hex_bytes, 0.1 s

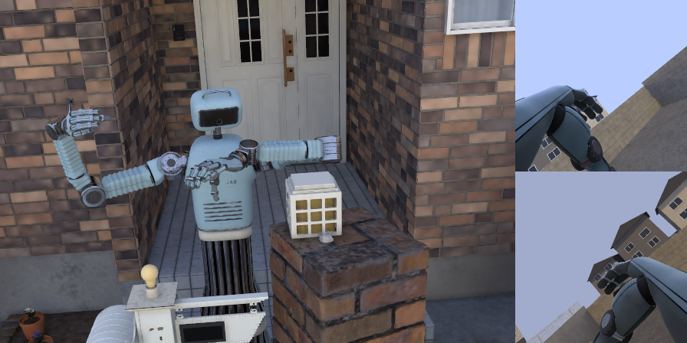R -513 385 1638, 100 3 7, 7 -32 -95, 108, tips 16 23 126, 25 155 127, 7 155 127, -11 156 122, -28 156 103. L -199 605 1505, -30 82 -50, 43 58 69, 108, tips 16 -15 122, 25 -163 123, 7 -163 123, -11 -164 118, -28 -163 96. Camera 2122, -2 34 94, 100 6 0

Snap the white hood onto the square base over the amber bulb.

8008018018008008000008008008008008008008008008008008008008008008007408457267FD7C877E000800800800800800800800800800800800800800800800
